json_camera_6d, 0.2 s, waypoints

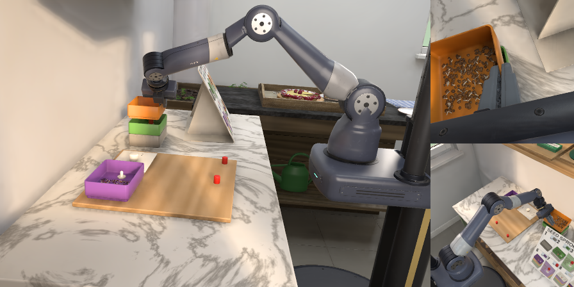R -185 -141 1368, -2 41 91, 100 8 -2, 3. Base. Camera 466, 7 -94 -33
{"arm": {"position": [-0.185, -0.141, 1.368], "rotation": [0.076, -0.910, 0.407, 0.997, 0.076, -0.016], "gripper": 0.003}, "base": [0.000, 0.000, 0.000]}

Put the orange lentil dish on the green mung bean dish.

{"arm": {"position": [-0.182, -0.133, 1.370], "rotation": [0.082, -0.908, 0.411, 0.997, 0.080, -0.022], "gripper": 0.000}, "base": [0.000, 0.000, 0.000]}
